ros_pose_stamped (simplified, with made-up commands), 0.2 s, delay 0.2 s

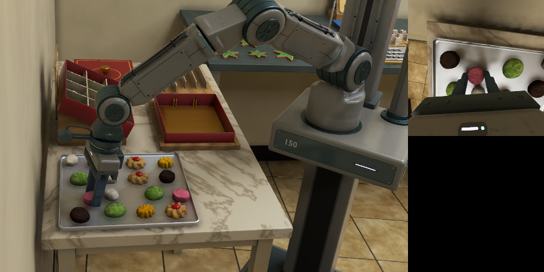R 614 -370 5, 13 -11 -99, -63 -78 1, 39. Base. Camera 1488 283 755, -80 -37 -47, -46 88 10
pose: {position: {x: 0.6141, y: -0.3702, z: 0.0051}, orientation: {x: 0.940, y: -0.332, z: 0.079, w: 0.031}}
gripper: {position: 0.0386}
base: {forward: 0.0000, left: 0.0000, turn_left: 0.000}

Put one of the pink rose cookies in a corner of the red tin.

pose: {position: {x: 0.6120, y: -0.3701, z: 0.0242}, orientation: {x: 0.938, y: -0.336, z: 0.079, w: 0.031}}
gripper: {position: 0.0356}
